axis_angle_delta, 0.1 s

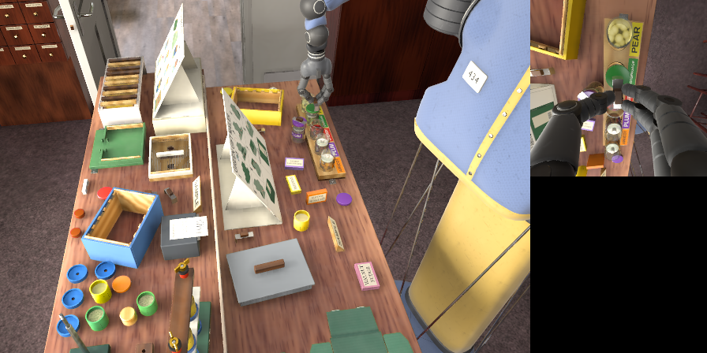R 132 -690 944, -6 1 -100, -96 26 6, 9, tips 0 -16 176, 15 14 178, -15 16 178. Base. Camera 863 522 1956, -28 -64 -72, -92 40 0

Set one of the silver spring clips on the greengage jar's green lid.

position: -0.1 -0.5 -0.1; rotation: -0.04 -0.14 -0.99 0.5; gripper: 0.0; thumb: 0.0 0.9 -0.4; index: 0.0 -0.7 -0.3; middle: 0.0 -0.8 -0.3
